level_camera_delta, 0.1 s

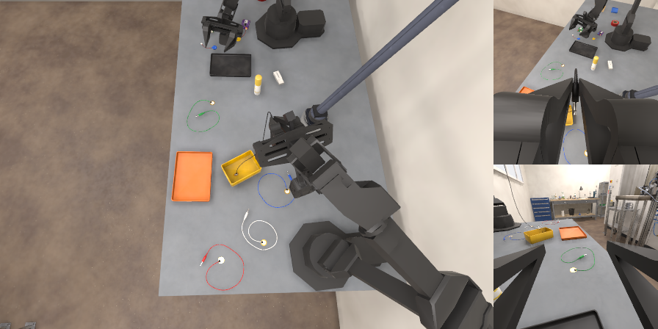R -98 703 670, -23 6 -97, -97 -4 23, 66. L 68 471 251, -29 59 76, 94 2 35, 6. Camera 847, 2 95 31, 100 -2 0

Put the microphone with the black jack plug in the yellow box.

R500500500500500500500 L495516507500501501496
